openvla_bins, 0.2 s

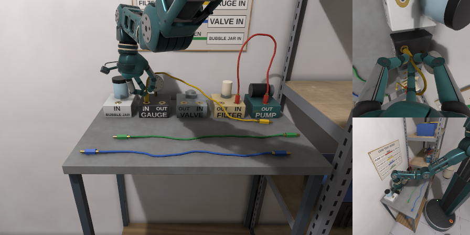R -109 -98 830, 25 58 77, 44 -78 45, 13, tips 0 -14 153, 14 8 153, -13 8 153. Base. Camera 384, 0 -90 -45

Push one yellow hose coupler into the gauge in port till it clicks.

128 128 128 128 128 128 7 128 130 128 126 126 128 130 127 128 128 128 128
